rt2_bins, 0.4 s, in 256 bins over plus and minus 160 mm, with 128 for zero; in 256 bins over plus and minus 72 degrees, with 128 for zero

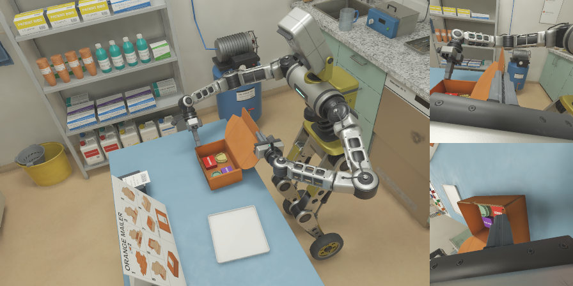R 579 -111 88, 0 67 -74, 0 -74 -67, 0. L 349 95 223, 0 -100 0, -99 0 -13, 2. Base. Camera 758 1111 1165, -16 -73 -66, -95 30 -11

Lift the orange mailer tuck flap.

0 128 128 128 128 128 128 244 170 128 136 128 199 128 255 128 128 128
